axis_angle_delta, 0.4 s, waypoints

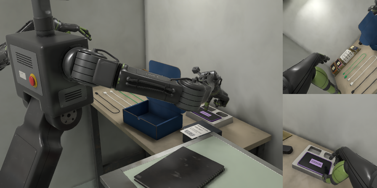R 646 -274 896, 7 32 -94, 98 -22 0, 34, tips 15 13 125, 15 81 126, 6 43 74, -10 40 66, -22 40 60. L 400 395 1139, 40 -3 -92, -84 39 -38, 96, tips 15 12 123, 21 -106 124, 4 -106 125, -13 -107 122, -28 -104 102. Base. Camera -456 -968 1495, 63 67 -38, 72 -70 -3

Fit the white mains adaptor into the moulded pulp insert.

right position: -7.0 -4.9 3.3; rotation: -0.81 -0.57 -0.15 7.6; gripper: 3.2; thumb: 0.0 0.3 -0.1; index: 0.0 -0.6 -0.1; middle: 0.0 0.0 0.0; ring: 0.0 0.0 -0.1; little: 0.0 0.0 0.0
left position: 0.0 0.0 0.0; rotation: 0.04 0.29 0.96 0.6
base: -0.1 0.0 0.0
